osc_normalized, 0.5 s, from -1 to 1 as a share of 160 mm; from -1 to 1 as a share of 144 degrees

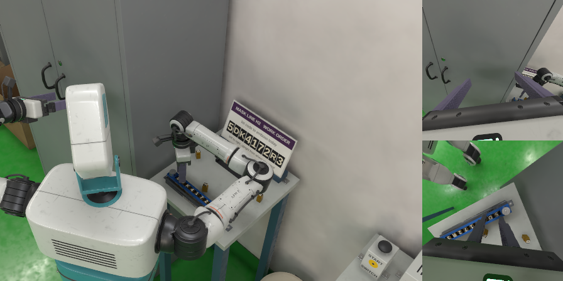R 450 -103 87, 0 0 -100, 92 40 0, 37. L 392 257 404, 85 -38 -37, -26 -90 34, 128. Base. Camera -614 -406 1405, 68 13 -72, 24 -97 5

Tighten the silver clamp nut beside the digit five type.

[0.129, 0.217, -0.014, -0.001, 0.000, 0.306, 0.42, 0.000, 0.000, 0.000, 0.000, 0.000, 0.000, -1.00, 0.000, 0.000, 0.000]
